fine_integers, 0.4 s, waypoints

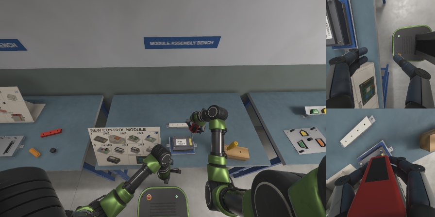R 488 -209 201, 1 1 -100, -48 -88 -1, 35, tips 0 -27 144, 12 24 146, -12 26 146. L 262 -43 107, 18 -26 -95, -96 17 -23, 58, tips 0 38 145, 12 -37 147, -12 -37 146. Base. Camera 105 -3 968, 58 -1 -82, -2 -100 0
48753,-20889,20132,-30373,7762,-65,3515,0,-2727,14425,1152,2414,14617,-1152,2581,14599,26190,-4307,10738,19508,-23821,4985,5795,0,3796,14512,1151,-3704,14657,-1152,-3715,14644,0,0,0

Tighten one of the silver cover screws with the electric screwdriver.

48767,-20832,20858,-30374,7757,-76,2049,0,1042,12543,1151,-874,13117,-1152,-706,13197,26178,-4312,10737,19508,-23822,4984,5830,0,3811,14514,1152,-3767,14660,-1151,-3777,14647,-8,5,2
